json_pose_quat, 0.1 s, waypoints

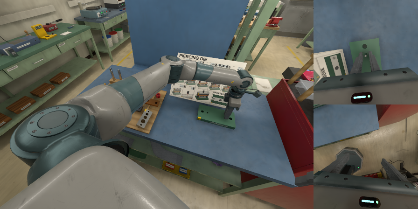R 439 -284 233, 0 0 -100, 0 -100 0, 128. L 724 29 46, 5 -14 -99, -92 -38 1, 24. Base. Head 42 48. Camera 115 51 642, 49 45 -75, 67 -74 0
{"right": {"position": [0.439, -0.284, 0.233], "rotation": [0.000, -1.000, 0.000, 0.001], "gripper": 0.128}, "left": {"position": [0.724, 0.029, 0.046], "rotation": [0.044, 0.829, -0.554, 0.058], "gripper": 0.024}, "base": [0.000, 0.000, 0.000], "head": [0.734, 0.844]}

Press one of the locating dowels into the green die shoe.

{"right": {"position": [0.439, -0.283, 0.233]}, "left": {"position": [0.724, 0.029, 0.047], "rotation": [0.003, 0.831, -0.556, 0.002]}, "base": [0.000, 0.000, 0.001]}
